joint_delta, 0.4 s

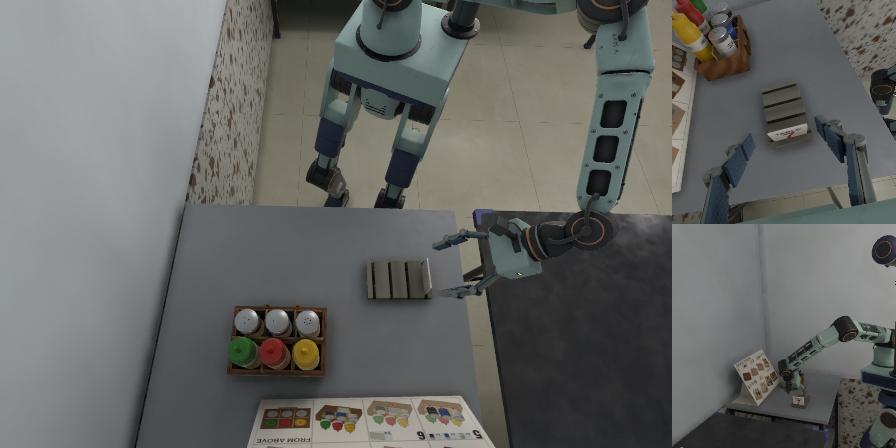R joints -85 71 -46 81 11 60 -67, 424 317 106, 28 -58 -76, -90 -44 1, 94. Torso joints 408. Base. Camera 759 194 872, -39 -16 -91, -43 90 3

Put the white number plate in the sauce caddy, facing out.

R506511509506502481504500 B500500500
